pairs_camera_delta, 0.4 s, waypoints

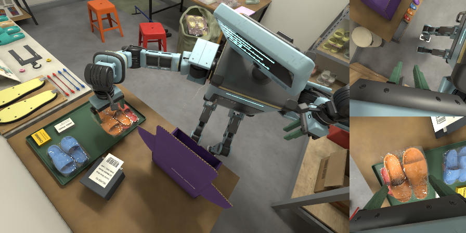R -277 -15 689, -14 58 81, -65 56 -51, 106. L 437 64 611, -28 51 81, 35 -73 58, 30. Base. Camera 1498, 12 -57 -81

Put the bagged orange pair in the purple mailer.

R: position x=+119 y=-23 z=+7 rotation rx=+0.1 ry=+0.9 rz=-0.6 grip=-5 | L: position x=+0 y=+0 z=+0 | base forward=+0 left=+0 turn_left=+0.0
